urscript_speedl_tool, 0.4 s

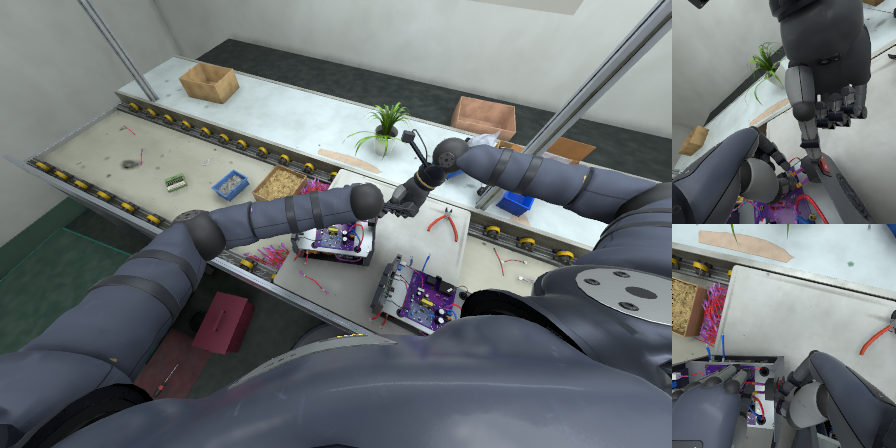R 127 525 340, -71 52 -48, 27 82 50, 0, tips 14 38 123, 18 49 125, 6 44 68, -10 41 61, -21 40 55. L 66 545 358, -9 100 1, -13 0 -99, 2, tips 15 -34 125, 16 -58 126, 6 -44 74, -10 -40 66, -22 -39 60. Base. Head -13 60. Camera 729, 0 86 51, 100 0 0

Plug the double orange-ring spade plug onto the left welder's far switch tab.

speedl(in_tool([0.000, 0.000, 0.000, 0.00, 0.00, 0.00]), a=5) # right
rq_move(255) # right
set_thumb([0.000, 0.000, 0.000]) # right
set_index([0.000, 0.000, 0.000]) # right
set_middle([0.000, 0.000, 0.000]) # right
set_ring([0.000, 0.000, 0.000]) # right
set_little([0.000, 0.000, 0.000]) # right
speedl(in_tool([0.001, 0.005, -0.001, 0.00, 0.00, 0.00]), a=5) # left
rq_move(254) # left
set_thumb([-0.003, -0.003, 0.000]) # left
set_index([0.004, 0.020, -0.003]) # left
set_middle([0.000, 0.000, 0.000]) # left
set_ring([0.000, 0.000, 0.000]) # left
set_little([0.000, 0.000, 0.000]) # left
set_base([0.000, 0.000, 0.000])
set_head([0.00, 0.00])
